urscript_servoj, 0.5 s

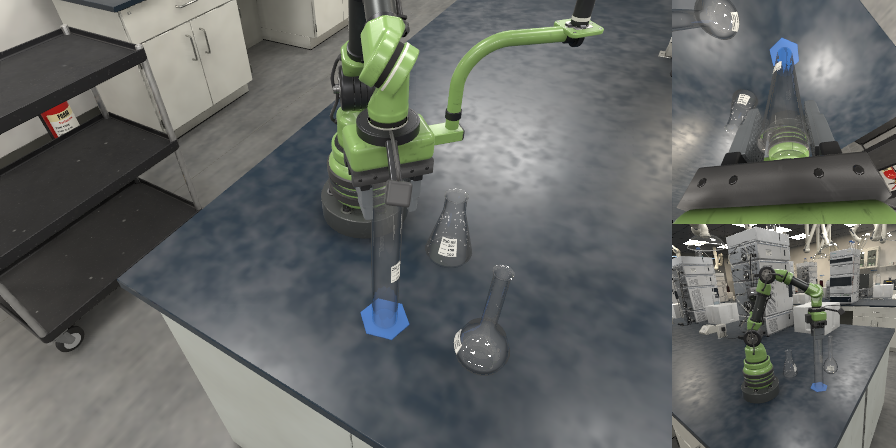R joints 8 14 106 -19 71 -27, 273 -36 1062, 0 0 -100, 0 -100 0, 45. Camera 695 -164 1446, -71 10 -69, 20 98 -7
servoj([0.1321, 0.2517, 1.8429, -0.3360, 1.2320, -0.4740])
rq_move(132)

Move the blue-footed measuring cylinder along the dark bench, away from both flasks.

servoj([0.1323, 0.1986, 1.6783, -0.4335, 1.5030, -0.5703])
rq_move(159)
